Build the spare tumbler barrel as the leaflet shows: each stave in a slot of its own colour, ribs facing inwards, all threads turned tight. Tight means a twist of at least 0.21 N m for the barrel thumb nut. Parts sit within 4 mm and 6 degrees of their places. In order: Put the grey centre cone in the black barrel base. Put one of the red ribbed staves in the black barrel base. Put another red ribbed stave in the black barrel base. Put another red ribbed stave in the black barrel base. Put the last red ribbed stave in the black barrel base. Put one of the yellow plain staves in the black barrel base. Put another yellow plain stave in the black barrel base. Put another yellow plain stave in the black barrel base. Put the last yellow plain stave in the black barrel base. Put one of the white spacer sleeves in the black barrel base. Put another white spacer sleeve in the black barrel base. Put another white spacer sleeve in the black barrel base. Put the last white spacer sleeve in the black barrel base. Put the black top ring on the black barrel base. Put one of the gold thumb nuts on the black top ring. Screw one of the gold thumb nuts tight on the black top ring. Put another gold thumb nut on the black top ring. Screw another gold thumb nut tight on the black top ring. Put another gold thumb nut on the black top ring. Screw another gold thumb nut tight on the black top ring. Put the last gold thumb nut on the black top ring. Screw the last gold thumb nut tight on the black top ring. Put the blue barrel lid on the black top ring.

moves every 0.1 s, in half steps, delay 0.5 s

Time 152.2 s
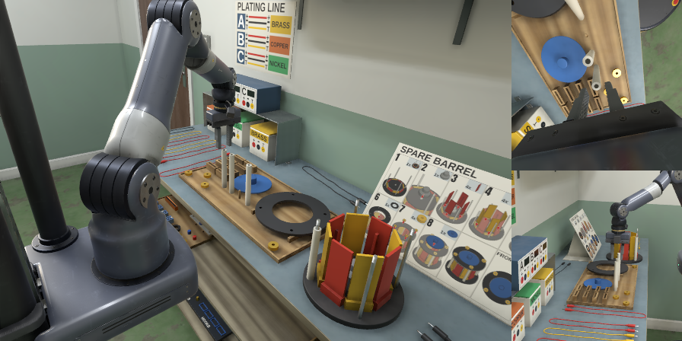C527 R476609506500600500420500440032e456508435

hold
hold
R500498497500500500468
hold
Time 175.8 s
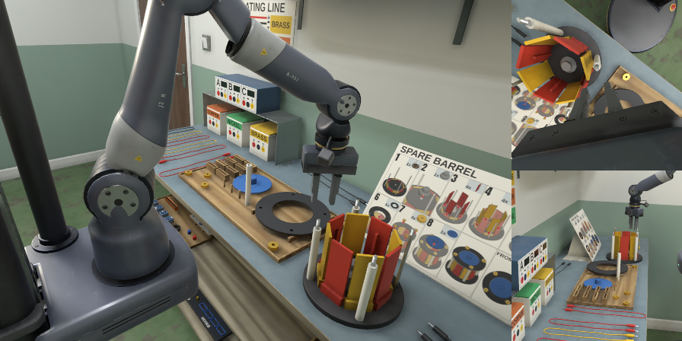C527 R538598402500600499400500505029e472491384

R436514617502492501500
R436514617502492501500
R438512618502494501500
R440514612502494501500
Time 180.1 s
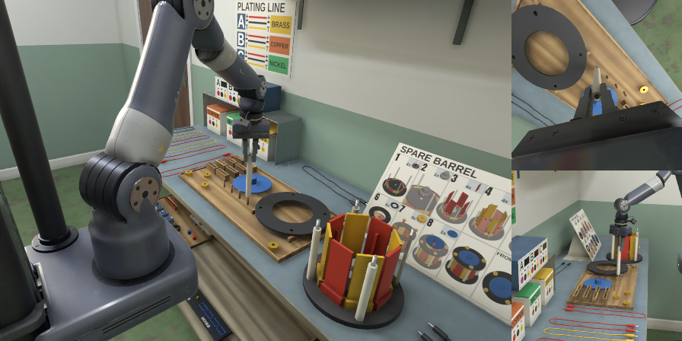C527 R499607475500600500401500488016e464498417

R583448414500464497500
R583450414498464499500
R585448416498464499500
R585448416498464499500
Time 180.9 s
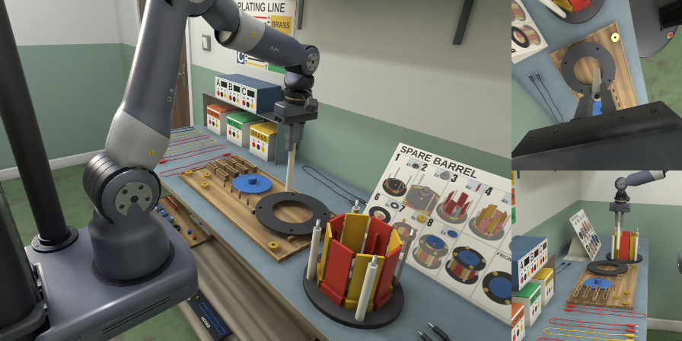C527 R529584444500600501416500445016e467491397

R589478409498460499500
R589492409498462499500
R589500409498462499500
R586504411498464499500
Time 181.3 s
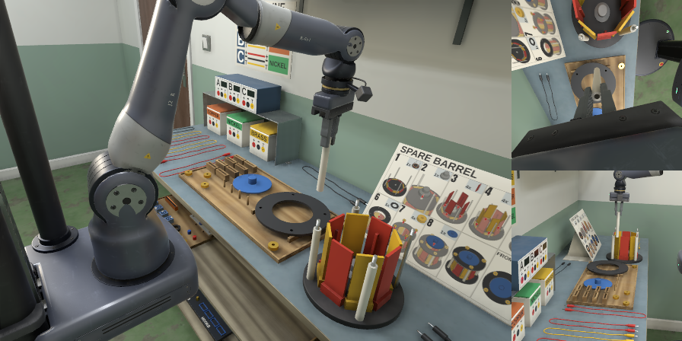C527 R548573426499600501433500426016e474493392

R576504421498468499500
R564504435500472500500
R544502453501478498500
R528502468500486497500
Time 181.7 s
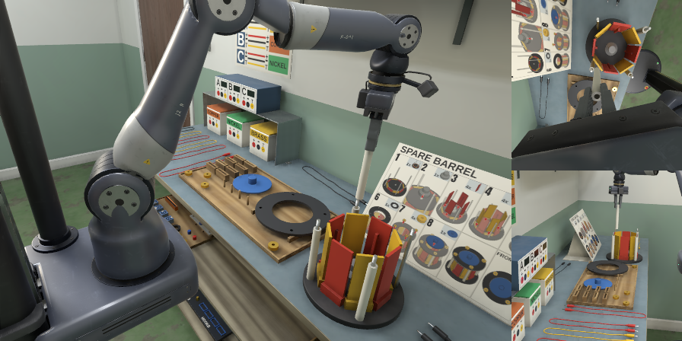C527 R567567406499600500457500410016e486498387

R513498485498494499500
hold
hold
hold
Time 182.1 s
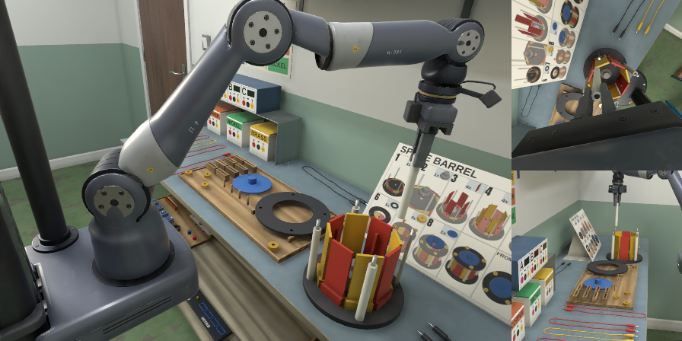C527 R584568389499600500480500402016e501509381

hold
hold
R494498501
hold
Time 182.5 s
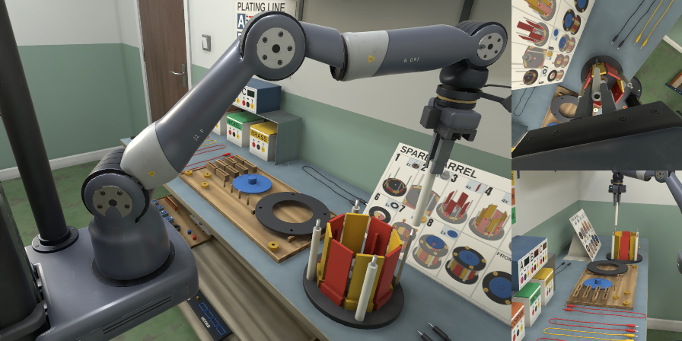C527 R588569385499600500487500401016e504512380

R496498502
hold
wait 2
R498502499
R498506499
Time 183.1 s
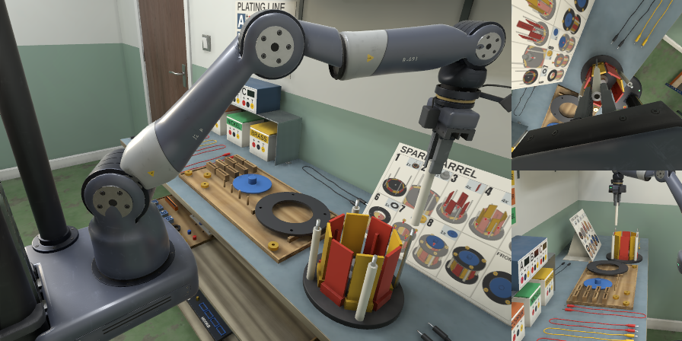C527 R588569385499600500487500401016e504512380

R500508497
R501508498
R500508500
R500506500
R498506499
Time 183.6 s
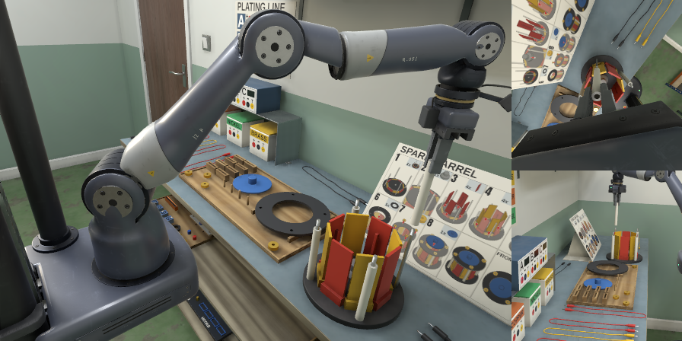C527 R588569386499600500487500401016e504512380

R498508499
R498508499
R497508500
hold
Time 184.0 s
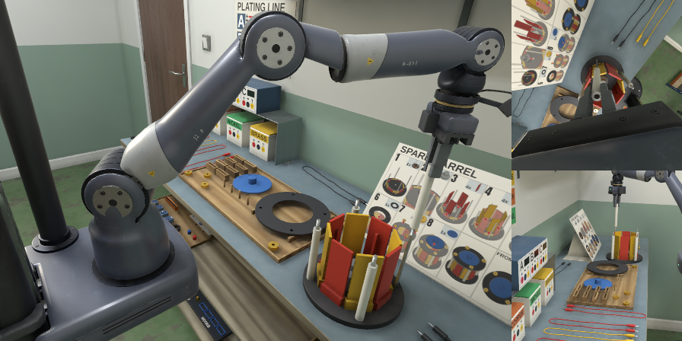C527 R588571385499600500487500401016e504512380

R498500499
hold
hold
R497518500
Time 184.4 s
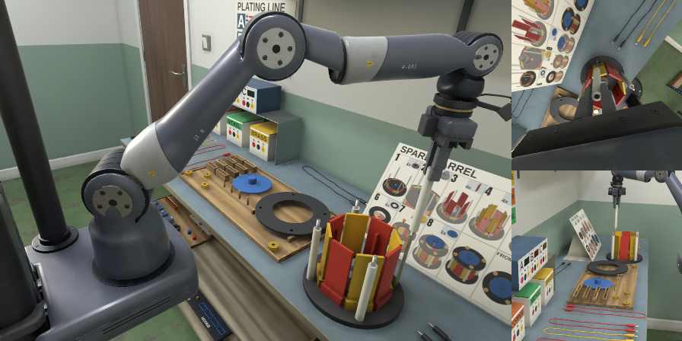C527 R588573385499600500487500401016e504512380

R497538500
R496560499
R497574498
R498582499
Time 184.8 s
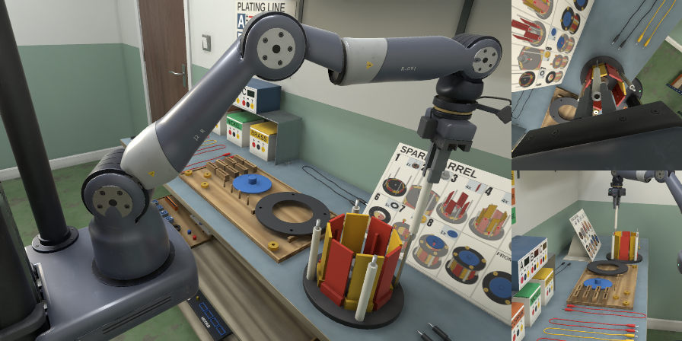C527 R588574385499600500487500401016e504512380

R498582499
R497582500
R498582499
R498572499
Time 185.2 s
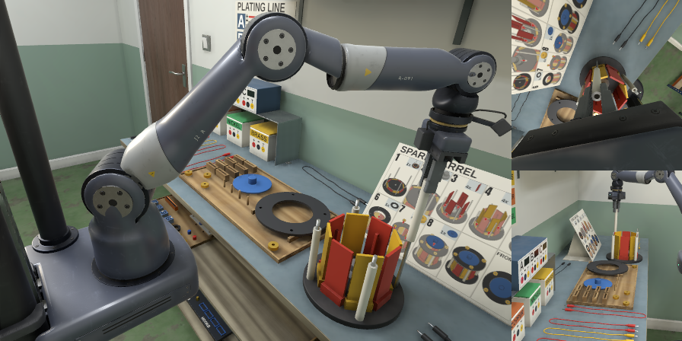C527 R588582385499600500487500401016e505513380

R497562498
R496544499
R497528500
R497512500
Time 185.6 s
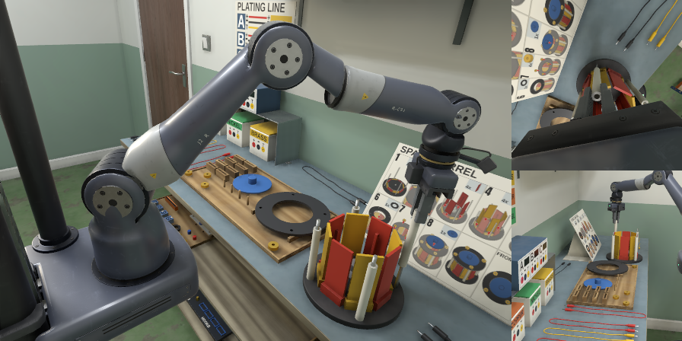C527 R588600385499600500487500401016e508516380

hold
hold
R498500499500500500510
hold
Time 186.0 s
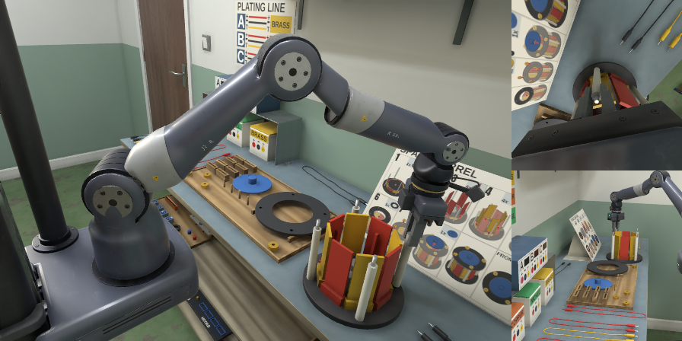C527 R588614385499600500487500401016e511521380

hold
hold
hold
hold
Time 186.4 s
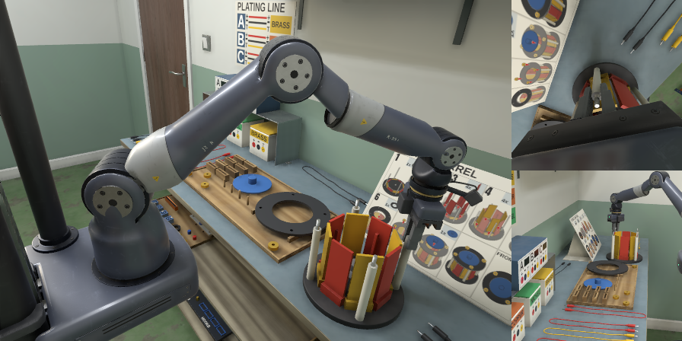C527 R588616385499600500487500401016e512521380

R498476499
R497452500
R493432507501498498500
R486426517500494500511
R463438545500482500500
R442458574500468500521
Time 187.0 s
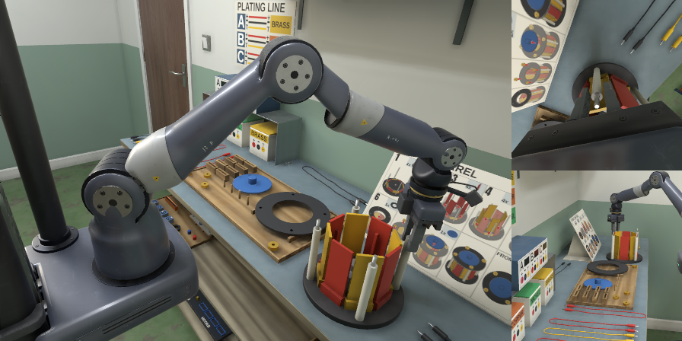C527 R588616385499600500487500401026e512521380

R427476595500460500500
R421490604500458500515
R419496607500458500500
R420500605502458501512
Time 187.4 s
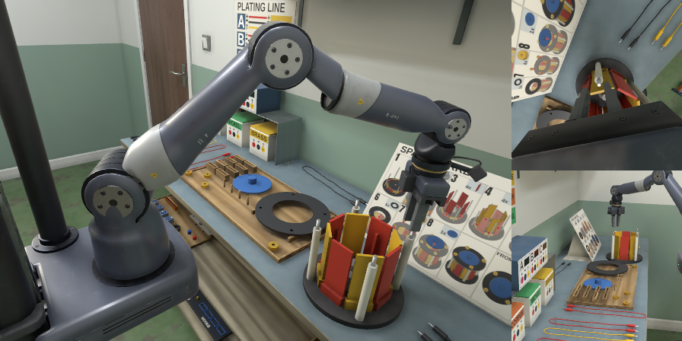C527 R586601388499600500490500400032e508516381

R422512602502458501500
R428530594500460500503
R440564577500468500500
R455594556503478500500
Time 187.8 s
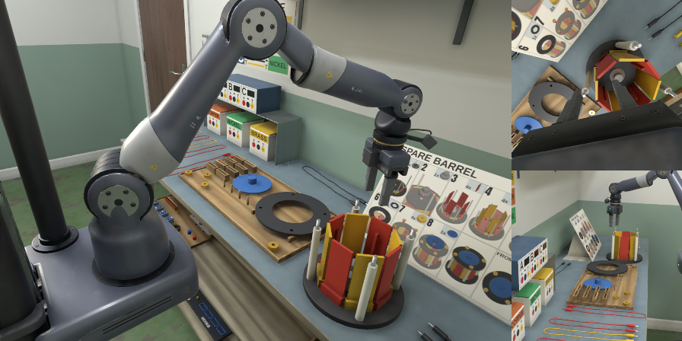C527 R571597409500600500520500402060e497506389

R468614541503484500500
R477618528502488501500
R484608518500492500500
R490592510501494498500
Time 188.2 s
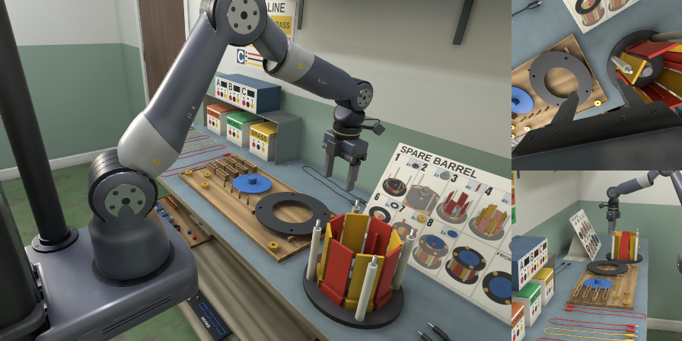C527 R555602431500600499549499413072e488502398

R495566504
R498544499
R500520497
R500506497
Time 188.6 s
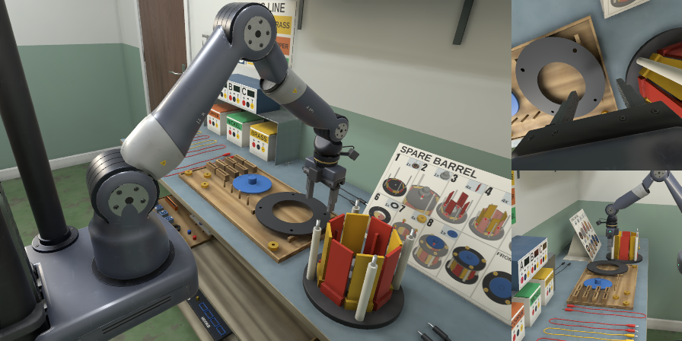C527 R548627439499600500558500419072e493509407

hold
hold
hold
hold
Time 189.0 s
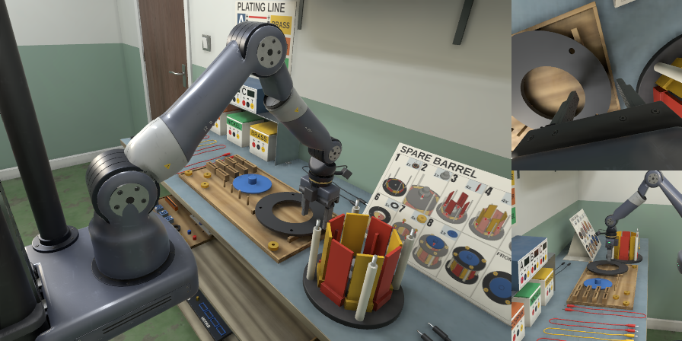C527 R547640440500600500560500420072e499517411

hold
R500498497
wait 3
R500510500
R499522502
R497526500
R497522500
R498512499
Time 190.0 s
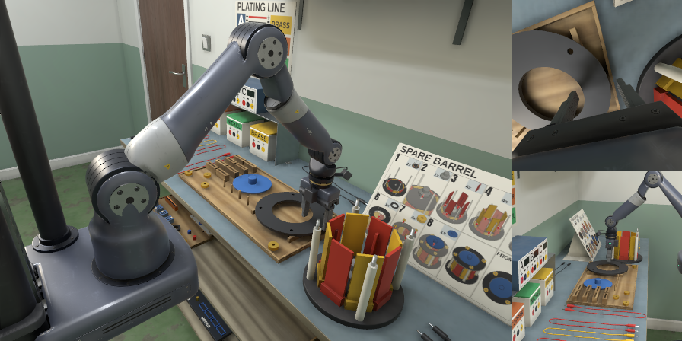C527 R548640440500600500560500420072e500518411

hold
hold
R498500499500500500460
R498500499500500500460
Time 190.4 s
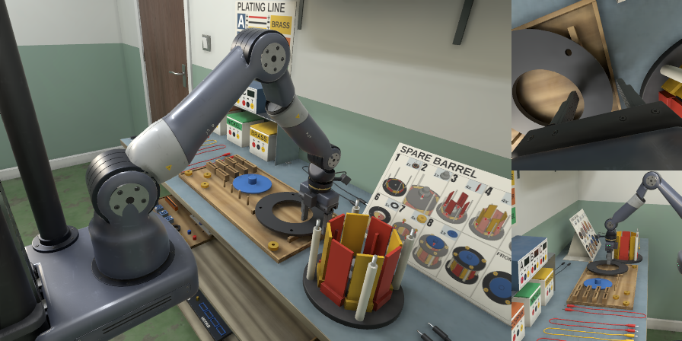C527 R548645440500600500560500420072e501520413

R498498499500500500460
R498498499500500500460
R500498497500500500490
R500498497500500500490
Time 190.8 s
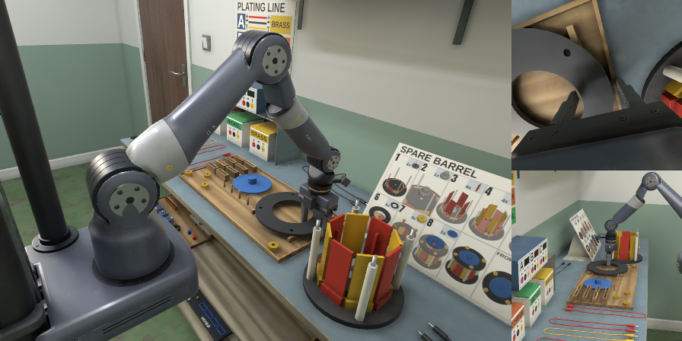C527 R548646440500600500560500420072e502521413

R498498499500500500490
hold
hold
hold
hold
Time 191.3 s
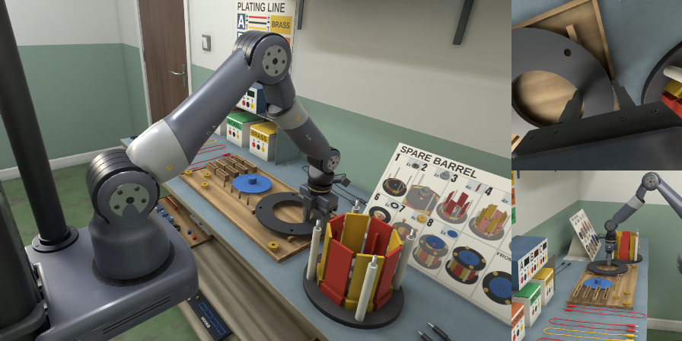C527 R548646440500600500560500420054e502521413

hold
R500476497
R500450497
R498416499
R498392499
R500374500
R500368500
R498368499
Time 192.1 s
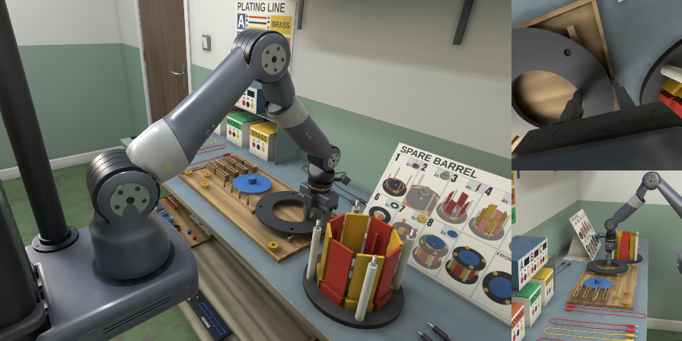C527 R548643440501600500560499420054e501520413

R499374494502496501500
R502396477502482501500
R504422456502468501500
R512448435500450500500
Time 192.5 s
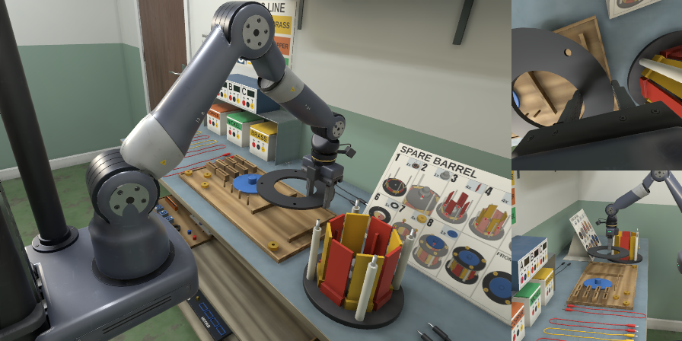C527 R548620440501600500560499420054e492509408

R520464423500436500500
R530470420500428500500
R540470423500424500500
R550470430500424500500
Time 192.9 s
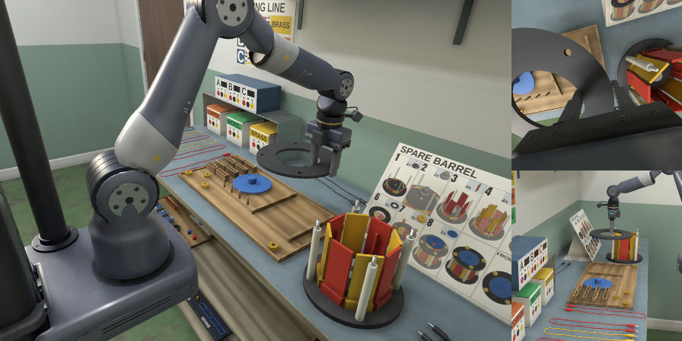C527 R548595437500600500567500426054e483499401

R557470437500426500500
R559472449500432500500
R558476460500440500500
R548482470497454500500
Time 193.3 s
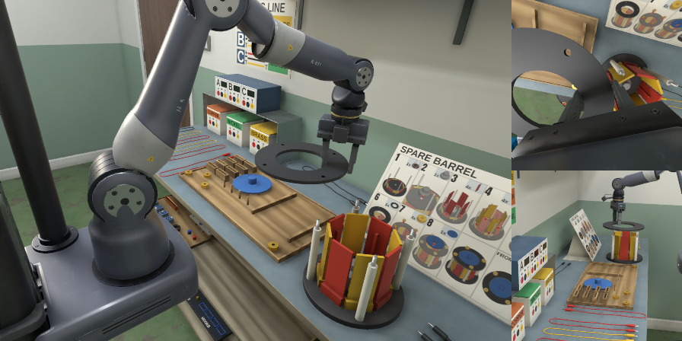C527 R553587421500600500595500468054e480496393

R541488477497464500500
R543496484500464500500
R549508483500460500500
R539534486500470500500
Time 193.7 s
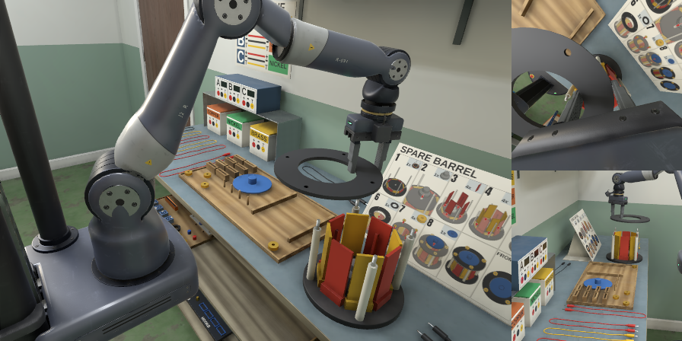C527 R566581409500600501598500521054e486498388

R525556493500482500500
R510556497500492500500
R501540498
R497518498
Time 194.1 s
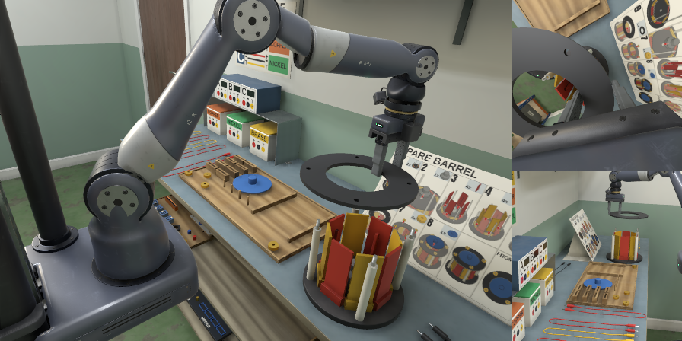C527 R576580404500600500587500550054e494504387

hold
hold
R497498498499500502500
hold
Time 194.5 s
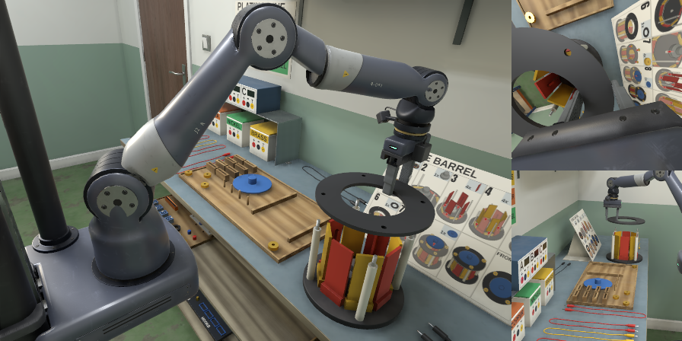C527 R581591403500600500579500561054e501510387

R498510499
R497522500499500502500
R496534499
R496538499499500502500
R497532498
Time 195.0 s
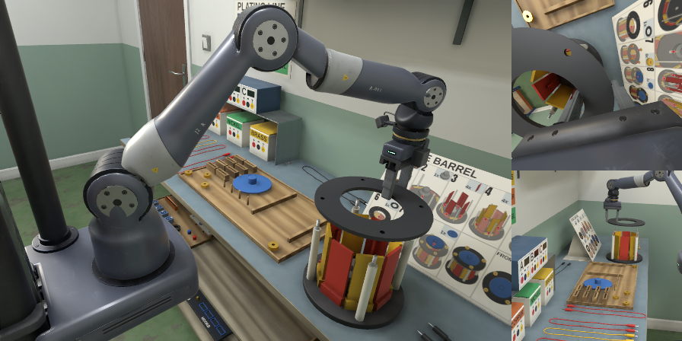C527 R581593403500600500580500561054e501510387

R498522499
R497510498
R496502499
R496496499499500502500
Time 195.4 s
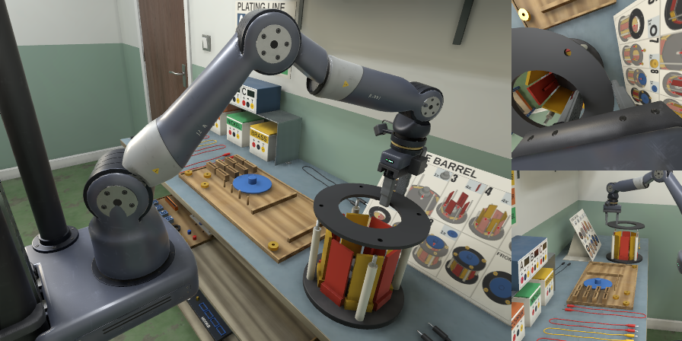C527 R581599403499600500580501561054e503512388

R498496499
hold
hold
R496500499
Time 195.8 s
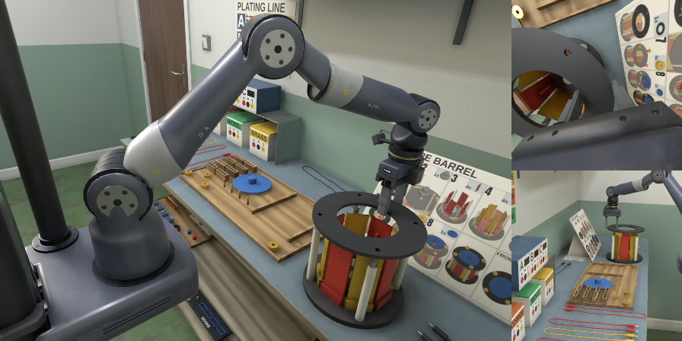C527 R581604403499600500580501561054e504513388

R496502499
R498502499
R498502499
R497504498
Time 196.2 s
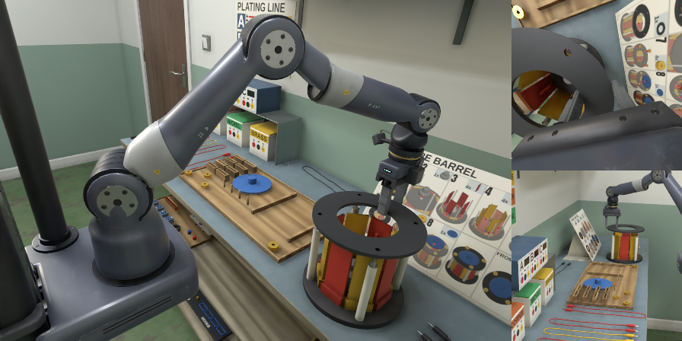C527 R581604403499600500580501561054e504513388

R496508499
R498508499
R498506499
R498506499
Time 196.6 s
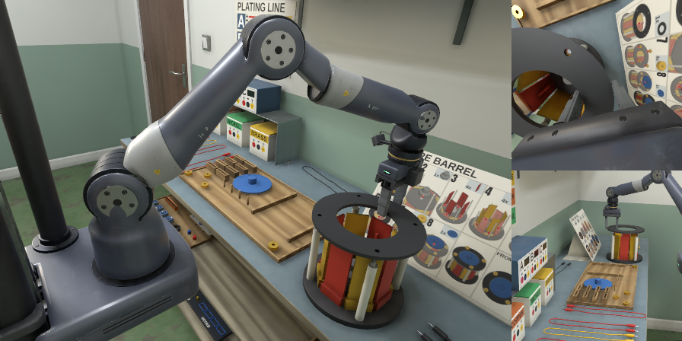C527 R581604403499600500580501561054e505514388

R498508499
R498508499
R497508498
R497506498
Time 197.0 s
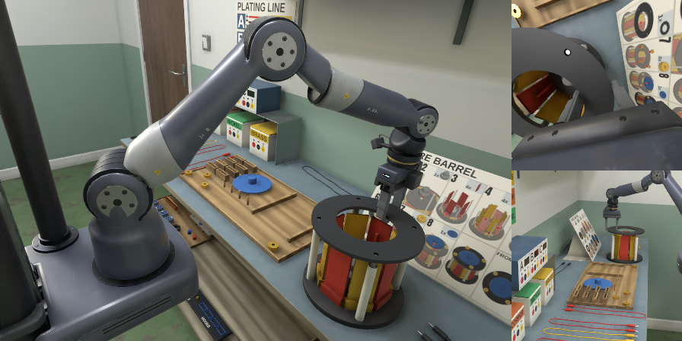C527 R581607403499600500580501561054e505514388

R497506498
R497506500
R497508500
hold
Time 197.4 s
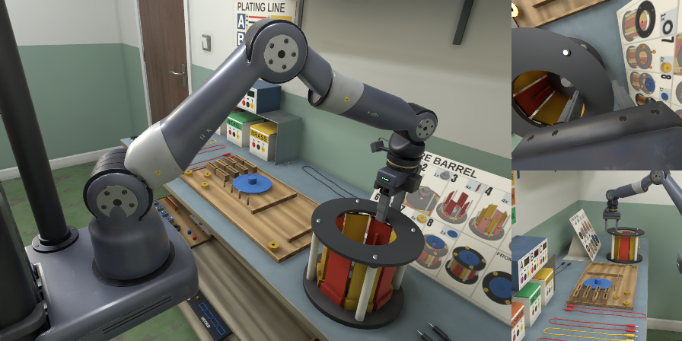C527 R581609403499600500579501561054e506515388

hold
hold
hold
hold
